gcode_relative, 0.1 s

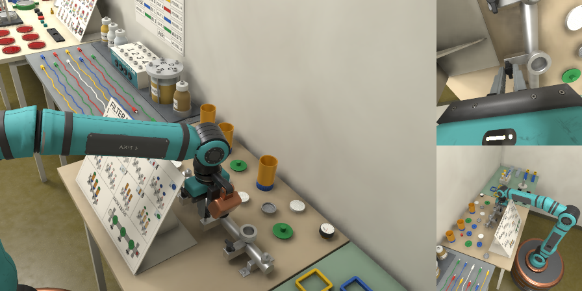R 318 -482 95, 0 0 -100, 71 -71 0, 17. Base. Camera -437 -615 901, 79 12 -61, 19 -98 5

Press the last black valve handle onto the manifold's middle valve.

G91 G1 X0.2 Y0.0 Z-2.5 A0.0 B0.0 C0.0 S10.0
